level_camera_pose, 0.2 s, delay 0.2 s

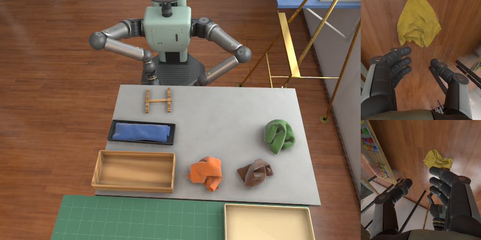R -195 1398 1056, 18 85 -50, 4 50 86, 35, tips 0 -27 145, 23 25 147, 0 25 147, -23 25 147. L 39 1571 1049, -15 92 -35, -6 -37 -93, 39, tips 0 29 145, 23 -28 146, 0 -27 147, -23 -28 147. Base. Camera 1870, -3 84 54, 100 4 0
R451850514518585450504550586035t500500500i500500500m500500500r500500500 L510893512485592465494463407039t500500500i500500500m500500500r500500500 B500500500

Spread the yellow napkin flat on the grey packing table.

Ri500499500r500499500 L503911514487594468494467406041t500501500i500499500m500499500r500499500
